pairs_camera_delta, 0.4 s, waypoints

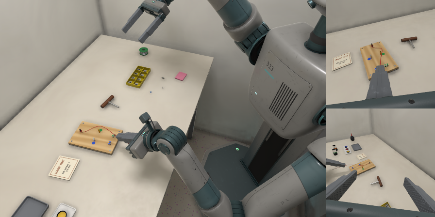R -125 -311 924, -65 76 1, -59 -51 62, 128. L -158 107 823, -71 5 70, 52 -64 56, 0. Camera 768, 0 -66 -75

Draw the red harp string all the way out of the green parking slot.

R: position x=+0 y=+0 z=+0 rotation rx=+0.1 ry=+0.0 rz=+0.0 | L: position x=-18 y=+58 z=-12 rotation rx=+0.1 ry=+5.4 rz=+6.1
